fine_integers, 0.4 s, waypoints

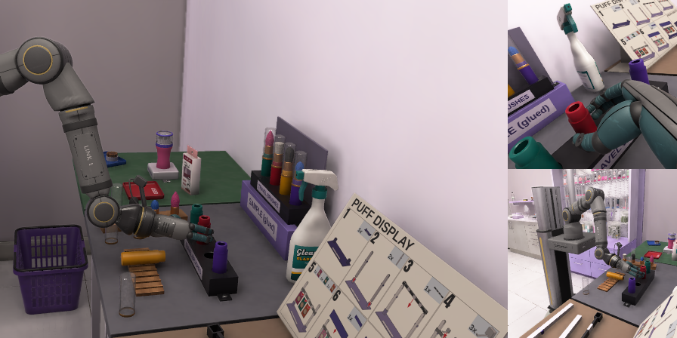R 600 -161 69, 79 48 -37, 52 -86 0, 32, tips 12 17 104, 17 62 105, 4 62 105. Base. Camera 254 -1316 623, 35 88 -32, 94 -34 9
60038,-16149,6872,-22958,-6429,-15513,3246,1221,1688,10439,1726,6186,10524,392,6204,10504,0,0,0

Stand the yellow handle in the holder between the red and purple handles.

57290,-17294,9679,-25099,-5604,-13133,3312,1240,1673,10443,1727,6209,10521,462,6158,10500,0,-8,-1
